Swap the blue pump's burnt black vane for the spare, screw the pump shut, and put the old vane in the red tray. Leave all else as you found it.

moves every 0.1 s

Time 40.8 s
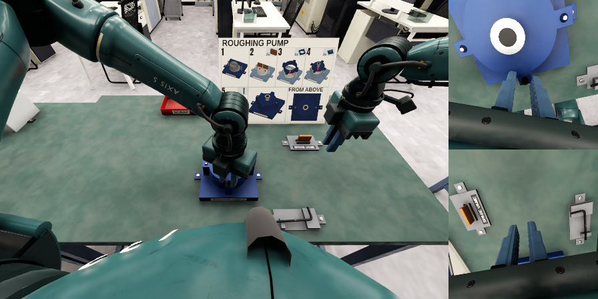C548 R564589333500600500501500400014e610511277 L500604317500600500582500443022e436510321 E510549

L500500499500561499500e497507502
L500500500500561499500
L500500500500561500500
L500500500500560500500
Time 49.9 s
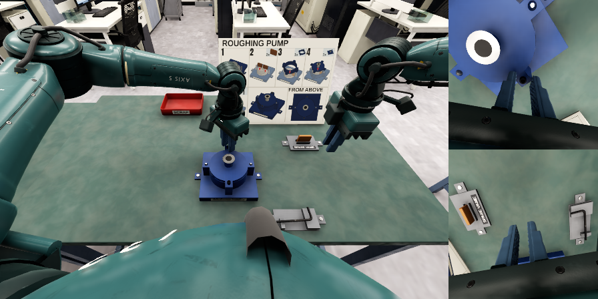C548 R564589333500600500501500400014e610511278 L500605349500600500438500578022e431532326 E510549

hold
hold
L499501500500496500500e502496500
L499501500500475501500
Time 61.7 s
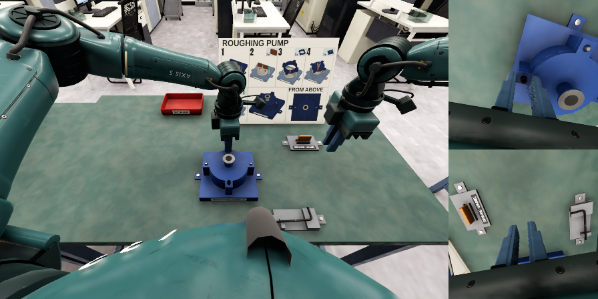C548 R564589333500600500501500400014e610511277 L500604349500600500496500400022e433526325 E510549

L500501500500560499500
L500500500500561499500e498503500
L500500500500561500500
L500500500500561499500
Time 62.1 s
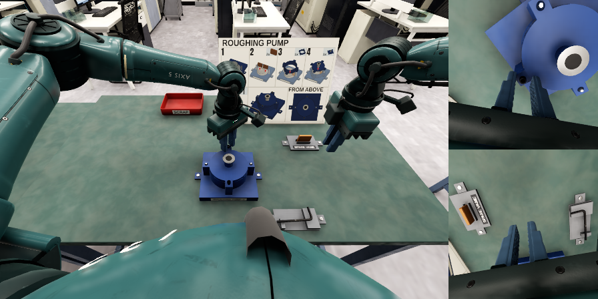C548 R564589333500600500501500400014e610511277 L500604349500600500429500430022e432528325 E510549

L500500499500561499500
L500500500500561499500
L500500500500561500500e500501500
L500500500500561500500
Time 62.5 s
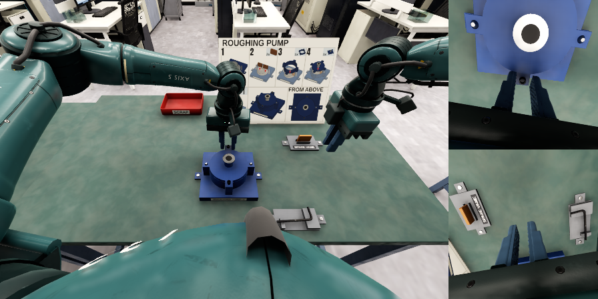C548 R564588333500600500501500400014e610511277 L500605349500600500402500520022e431530326 E510549

L500500500500561500500
L500500500500557499478
L500500500500538499500
L500500500500517500500
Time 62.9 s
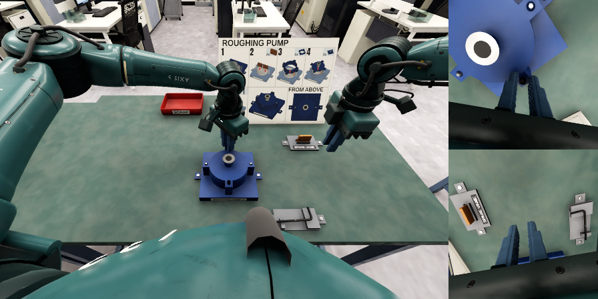C548 R564589333500600500501500400014e610511277 L500604349500600500442500581012e431532326 E510549

hold
hold
hold
hold
L500500500500476500500
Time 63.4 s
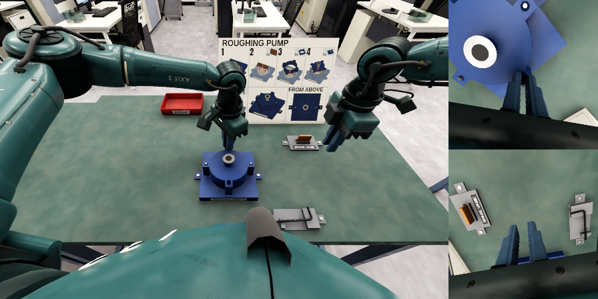C548 R564589333500600500501500400014e610511278 L500604349500600500445500583009e431532326 E510549

L500500500500451501500e503494500
L500500501500439501500
L499500501500438501500
L499500501500438501500
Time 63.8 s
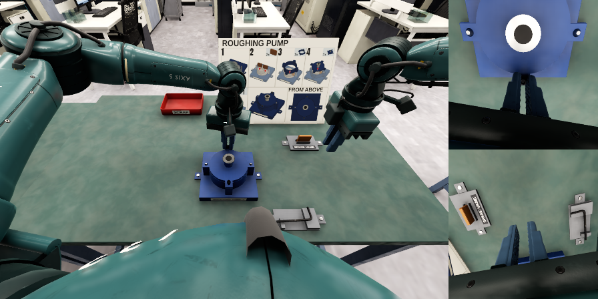C548 R564589333500600500501500400014e610511278 L500604349500600500401500511009e431530326 E510549

L499500501500438501500
L499500501500438501500e503494500
L499500501501438501500
L498500501500439501500
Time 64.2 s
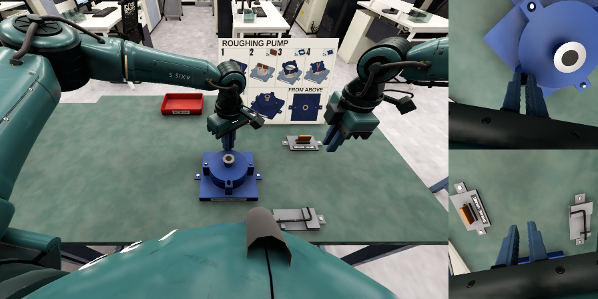C548 R564589333500600500501500400014e610511278 L500605349500600500428500431009e432528326 E510549

L498501501500439501500
L498501501500438502500
L498501500500439502500e503492499
L498501500500438502500
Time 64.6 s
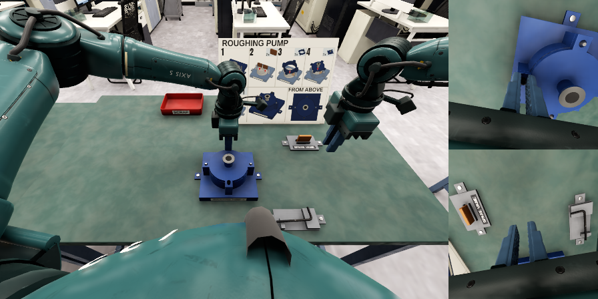C548 R564589333500600500501500400014e610511278 L500604349501600500508500400009e433526325 E510549

L498501500500438501500
L498500500500439501500
L498500500500438501500
L498501499499438502500e504492499
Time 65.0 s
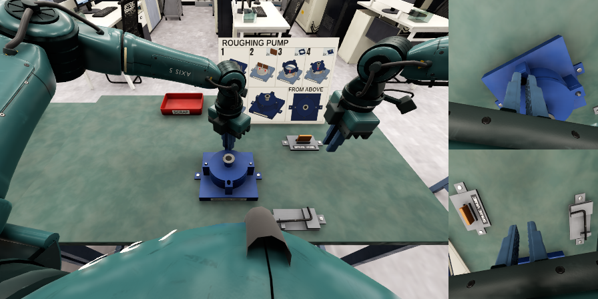C548 R564588333500600500501500400014e610511277 L500604349501600500582499443009e433524325 E510549

L498501499499439502500
L498501499500439502500
L498501499500439501500
L498501499500439501500e505490498
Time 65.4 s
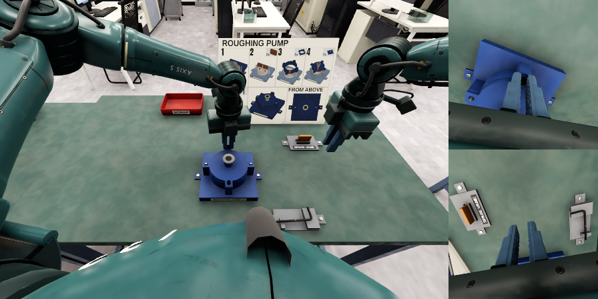C548 R564589333500600500501500400014e610511278 L500604349501600500599499516009e435521325 E510549

L499501499499439501500
L499501499499438501500
L499501499499438501500
L499501499499439502500
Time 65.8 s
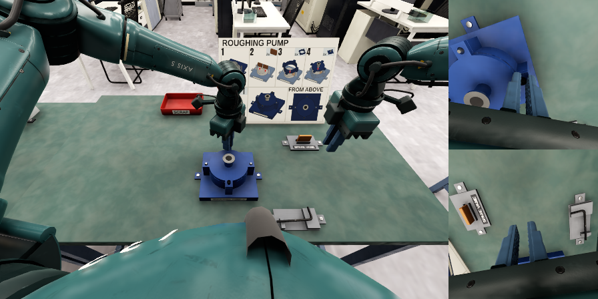C548 R564588333500600500501500400014e610511278 L500604349501600500541500591009e437517324 E510549

L499501500499443502500
L499501500500462501500
hold
hold
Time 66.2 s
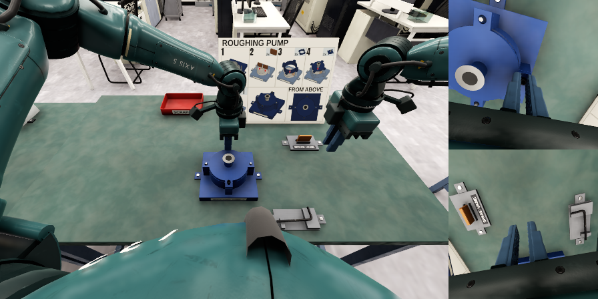C548 R564588333500600500501500400014e610511278 L500604349500600500498500600009e439514323 E510549

L499501500500500500500
hold
hold
L499501500500503500513
L499501500500510500500
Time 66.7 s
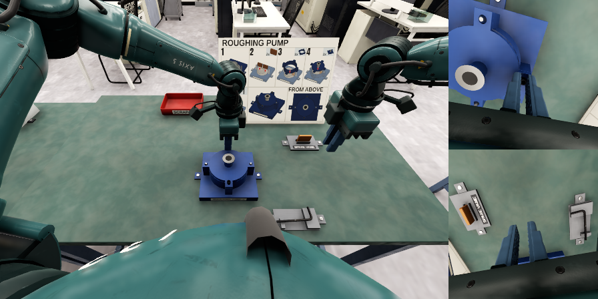C548 R564588333500600500501500400014e610511278 L500604349500600500499500600012e439514323 E510549

L500500500500529500500
L501499500500548500500e497506502
L501499500500559499500
L500500500500561499500
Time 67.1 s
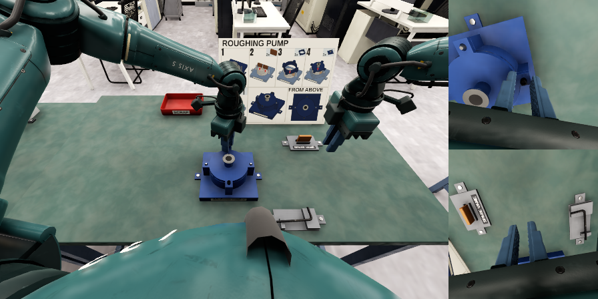C548 R564589333500600500501500400014e610511278 L500604349500600500555500584022e437517324 E510549

L500501500500561499500
L501500500500561499500
L500500500500561499500e497506501
L500500501500560499500
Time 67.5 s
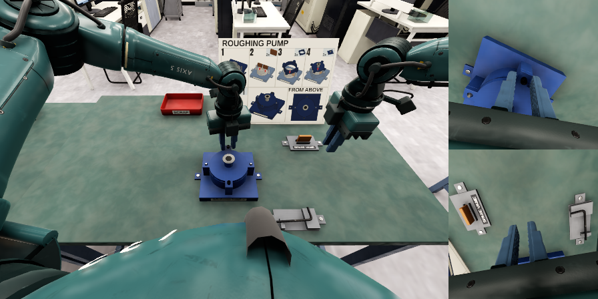C548 R564589333500600500501500400014e610511278 L500605349500600500599500512022e435521325 E510549

L500500500500560499500
L500500500500561499500
L500500500501561499500
L500500500500560499500
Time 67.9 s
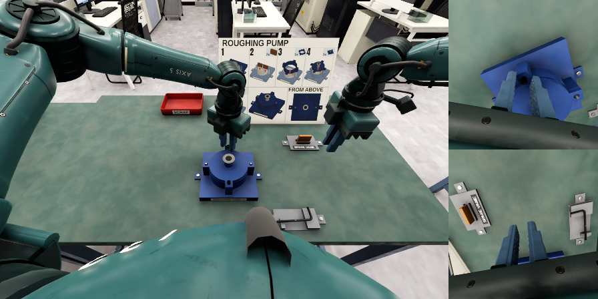C548 R564589333500600500501500400014e610511278 L500604349500600499580500440022e433524325 E510549

L500500500500561499500e500504501
L500501500500561500500
L500500500500561499500
L500500500500561499500
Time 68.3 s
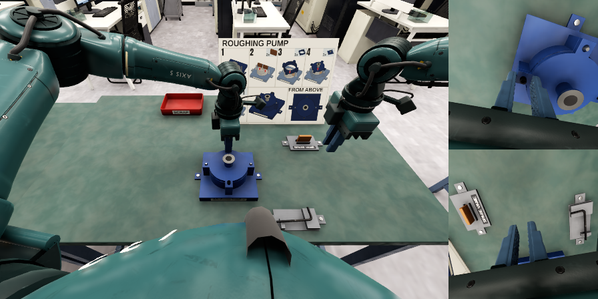C548 R564589333500600500501500400014e610511278 L500605349500600500496500400022e433527325 E510549

L500500500500561499500
L500500499500562499500
L500500500500562499500e499502500
L500500500500561499500
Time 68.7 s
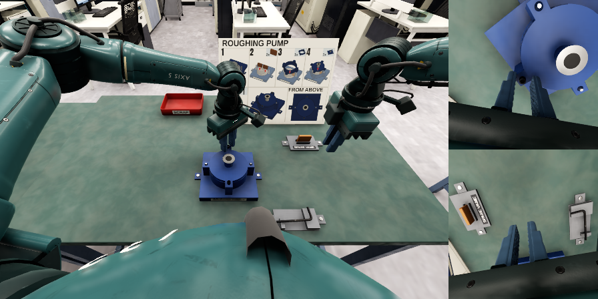C548 R564589333500600500501500400014e610511278 L500604349500600500420500440022e432529325 E510549

L500500500500560500500
L500500500500561499500
L500501500500561499500
L500500500500562499500e499502500
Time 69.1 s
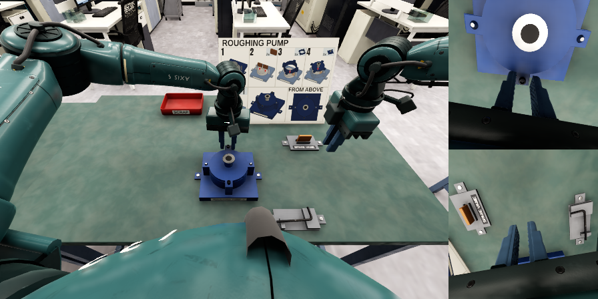C548 R564589333500600500501500400014e610511278 L500604349500600500401500510022e431531326 E510549

L500500500500561500500
L500500500500558500478
L500500500500537500500
L500500500500516500500
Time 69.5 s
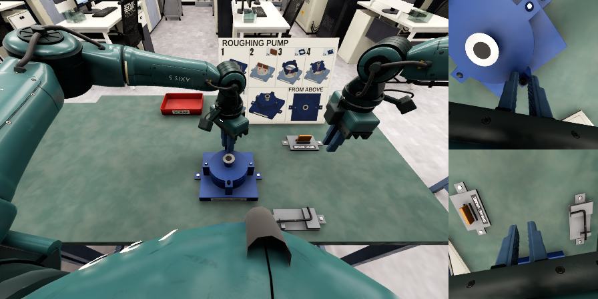C548 R564589333500600500501500400014e610511277 L500604349500600500443500582011e431532326 E510549

L500500500500504500500
hold
hold
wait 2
L500500501500475500500
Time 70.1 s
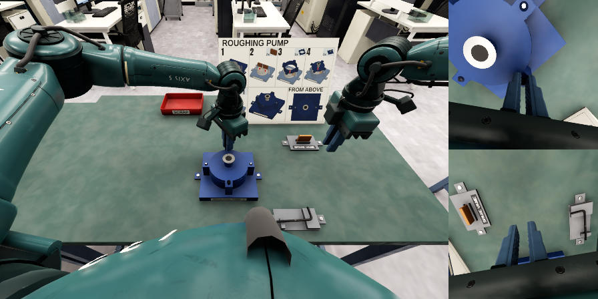C548 R564589333500600500501500400014e610511278 L500604349500600500446500584008e431532326 E510549

L500500501500451500500
L500500501500440501500e502495500
L500500501500439501500
L499500501500438501500
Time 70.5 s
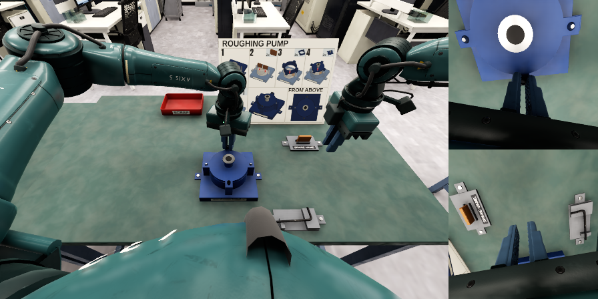C548 R564589333500600500501500400014e610511278 L500605349500600499403500523008e431531326 E510549

L499500501501438501500
L499500501501438501500e501492499
L499500501500439501500
L498500501500438501500
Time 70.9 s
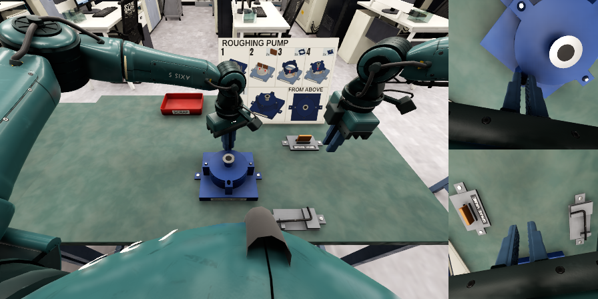C548 R564589333500600500501500400014e610511278 L500604349501600500420500439008e432528326 E510549

L498500501500438501500
L498500501500437502500
L498500500500438502500e503491499
L498500500500438502500
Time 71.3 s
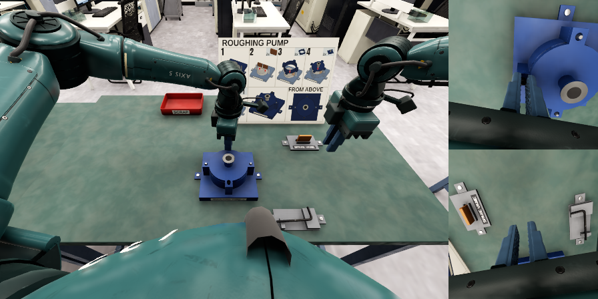C548 R564588333500600500501500400014e610511277 L500604349501600500496500400008e432527325 E510549

L498500500500438501500
L498500500500438501500
L498500500499437501500
L498500499499437502500e504492499
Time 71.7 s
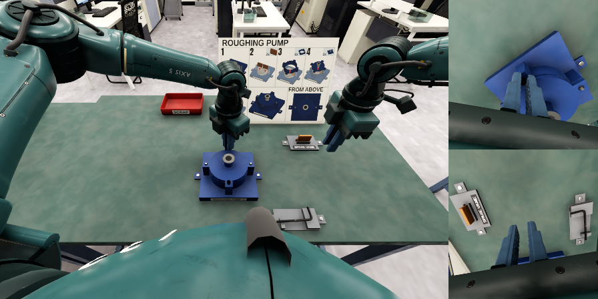C548 R564588333500600500501500400014e610511277 L500604349501600500574499433008e433524325 E510549

L498500499499438502500
L498500499500439502500
L498500499500438501500
L498500499500437501500e506489498
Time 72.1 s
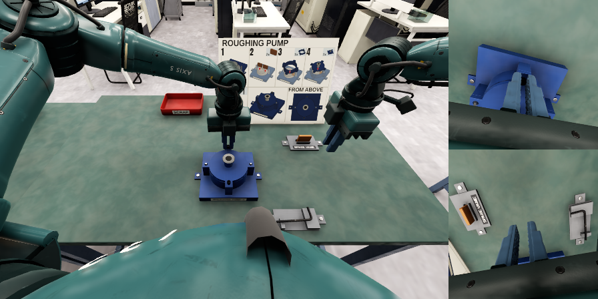C548 R564589333500600500501500400014e610511278 L500604349501600500599499515008e434521325 E510549

L499500499499438501500
L499500499499439501500
L499500499499438501500
L499500499499438502500
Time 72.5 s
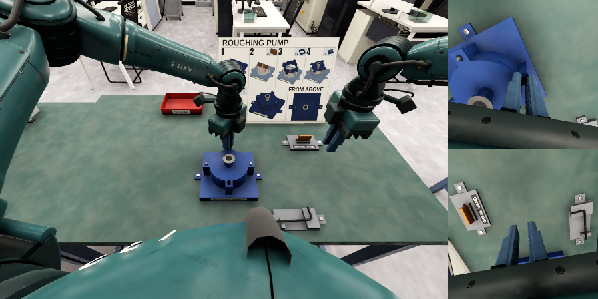C548 R564588333500600500501500400014e610511277 L500604349501600500551499586008e437517324 E510549

L499500499499442502500
L499500500500463501500
L499500500500485500500
hold
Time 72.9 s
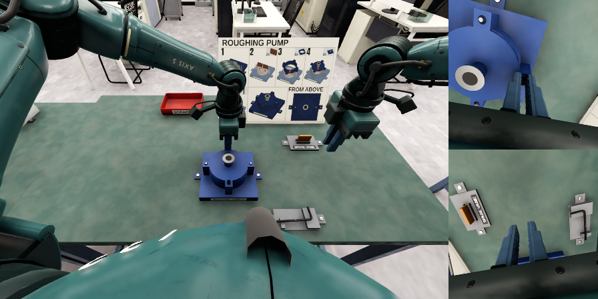C548 R564588333500600500501500400014e610511278 L500604349500600500498500600008e438515323 E510549

hold
L500500500500503501513
L500500500500509501500
L500500500500529500500
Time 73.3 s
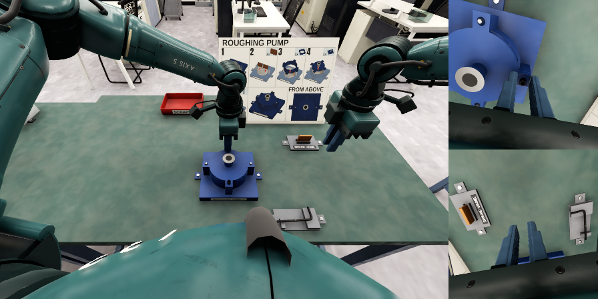C548 R564588333500600500501500400014e610511277 L500604349500600500500500600019e439515323 E510549

L500500500500548499500
L500500500500559499500e494508502
L500500500500561499500
L500500500500561499500
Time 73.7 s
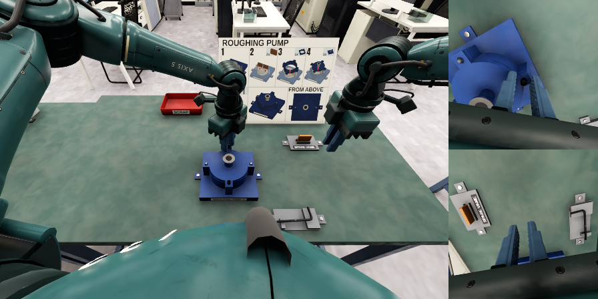C548 R564588333500600500501500400014e610511277 L500604349500600500563500578021e436518324 E510549

L500501500500561499500
L500500500500561499500
L500500500500561499500e498505501
L500500500500561499500
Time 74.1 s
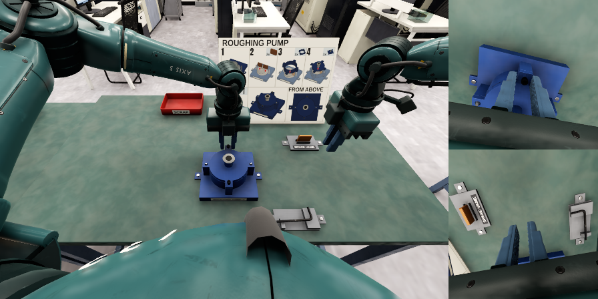C548 R564588333500600500501500400014e610511277 L500604349500600500600500491021e434522325 E510549

L501500500500561499500
L500500500500560499500
L500500500500561499500
L500500500500561499500
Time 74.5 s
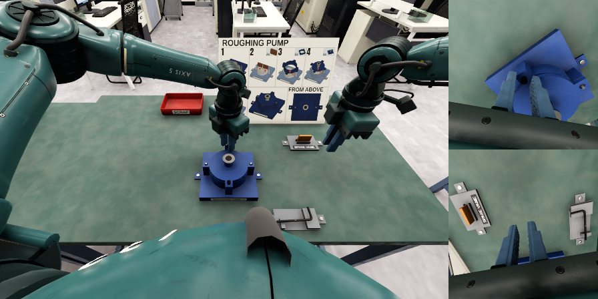C548 R564588333500600500501500400014e610511277 L500604349500600500557500418021e433525325 E510549

L500500500500561499500e500504501
L500500500500561499500
L500500500501562499500
L500501500500561499500
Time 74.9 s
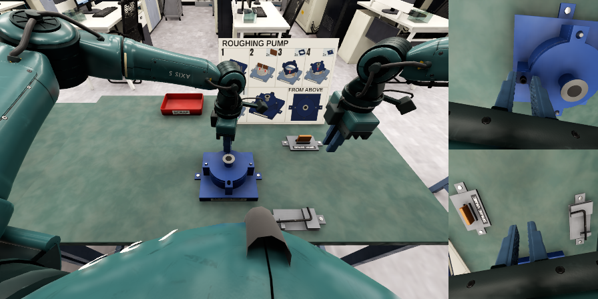C548 R564589333500600500501500400014e610511278 L500604349500600500474500403021e432527325 E510549

L500500500500560500500
L500500500500561500500e499503500
L500500500500562499500
L500500500500561499500
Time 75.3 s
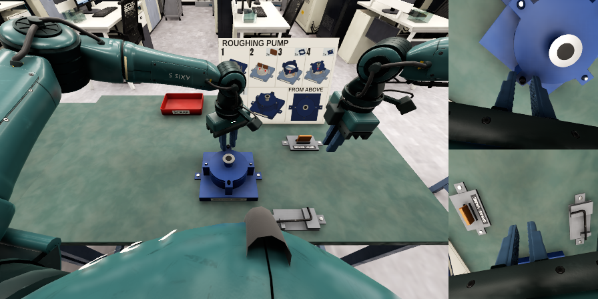C548 R564589333500600500501500400014e610511278 L500604349500600500409500458021e431529326 E510549

L500500500500560499500
L500500500500561499500e499502500
L500500500500561500500
L500500500500560500500
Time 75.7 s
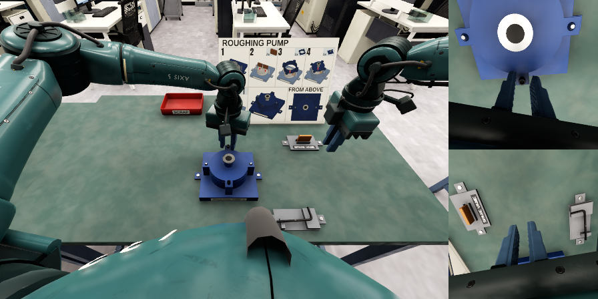C548 R564589333500600500501500400014e610511278 L500604349500600500409500541021e431531326 E510549

L500500500500557499478
L500500500500538499500
L500500500500517500500
hold
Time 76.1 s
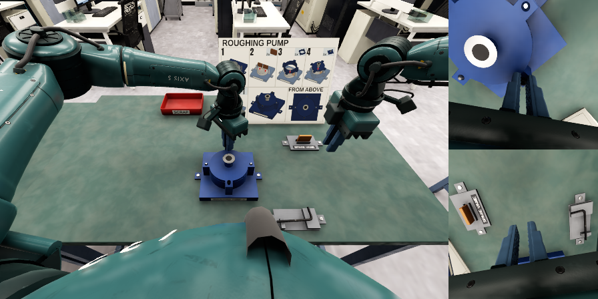C548 R564588333500600500501500400014e610511277 L500604349501600500444500583010e431532326 E510549

hold
hold
hold
hold
L500500501500476500500
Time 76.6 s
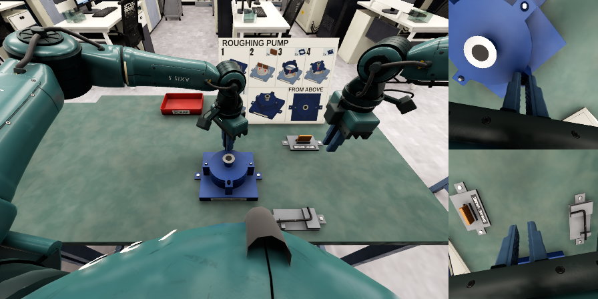C548 R564588333500600500501500400014e610511278 L500604349500600500445500584009e431532326 E510549

L500500501500451501500e503494500
L500500501500439501500
L500500501500438501500
L499500501500438501500
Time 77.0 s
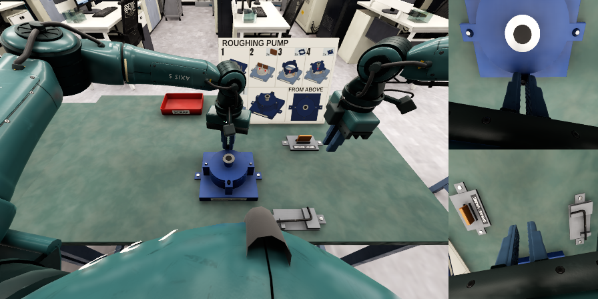C548 R564588333500600500501500400014e610511278 L500604349500600499401500512009e431530326 E510549

L499500501501438501500
L499500501501438501500e502495500
L499500501500438501500
L498500501500437501500
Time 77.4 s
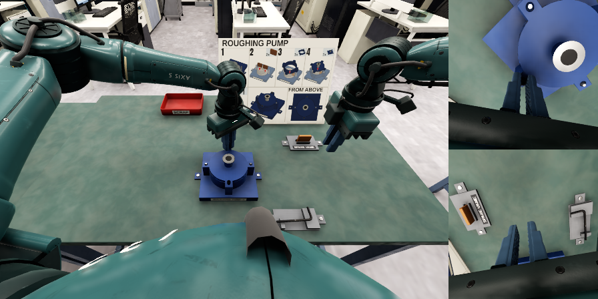C548 R564589333500600500501500400014e610511278 L500604349501600500428500431009e432529326 E510549

L498500501500437501500e501492499
L498500501500438502500
L498500500500438502500
L498500500500437502500
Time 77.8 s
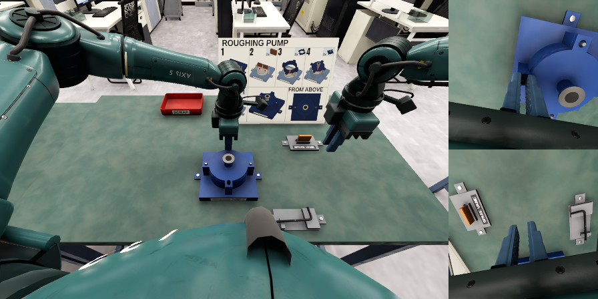C548 R564589333500600500501500400014e610511277 L500604349500600500508500400009e432527325 E510549

L498500500500438501500
L498500500500438501500e502492499
L498500500500439501500
L498500499499438501500
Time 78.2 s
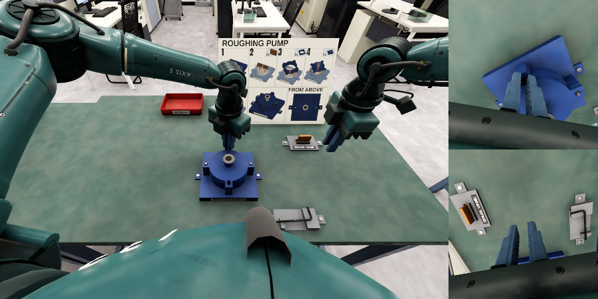C548 R564589333500600500501500400014e610511278 L500604349501600500581500442009e433524325 E510549

L498500499499438501500
L498500499499437502500
L498500499499439502500e506489498
L498500499500438501500
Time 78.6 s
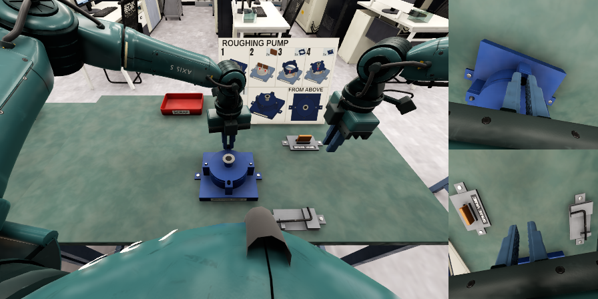C548 R564589333500600500501500400014e610511278 L500604349501600500599499515009e435521325 E510549

L499500499500438501500
L499500499499438502500
L499500499499439501500
L499501499500438501500
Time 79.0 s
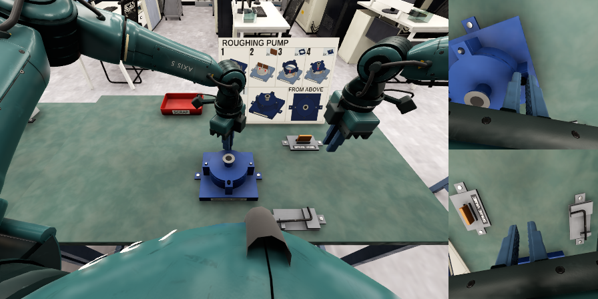C548 R564588333500600500501500400014e610511278 L500604349501600500541500591009e437517324 E510549

L499501499500442501500
L499501500500463501500
L500501500499486501500
hold
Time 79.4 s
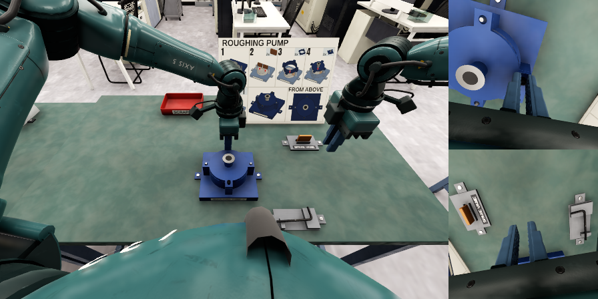C548 R564588333500600500501500400014e610511278 L500604349500600500498500600009e438515323 E510549

L500501500500500500500
hold
hold
L500501500500503500513
L500501500500510500500
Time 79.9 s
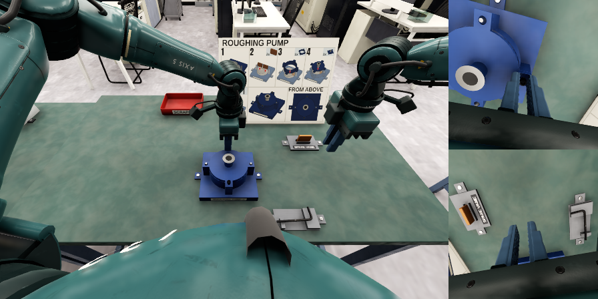C548 R564588333500600500501500400014e610511278 L500604349500600500500500600016e438515323 E510549

L500500500500529500500
L500499500500548499500
L500500500500558499500
L500500500500561499500e496507502
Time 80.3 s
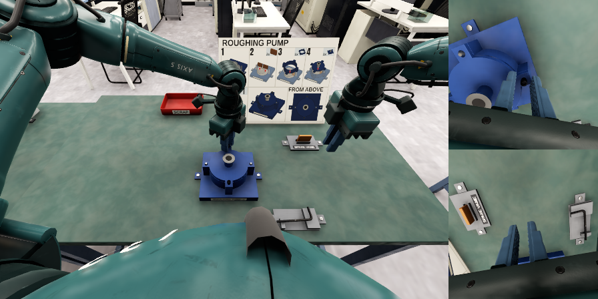C548 R564588333500600500501500400014e610511277 L500604349500600500563500578022e436518324 E510549

L501500500500561499500
L500500500500561499500
L500500500500561499500
L500500501500561499500
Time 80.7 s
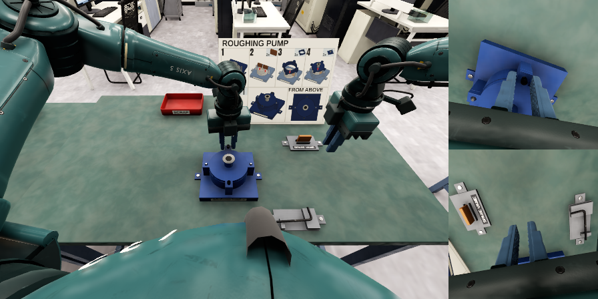C548 R564589333500600500501500400014e610511278 L500604349500600500599500513022e435522325 E510549

L500500500500562499500
L500500500500561499500e499506501
L500500500500560499500
L500500500501560499500
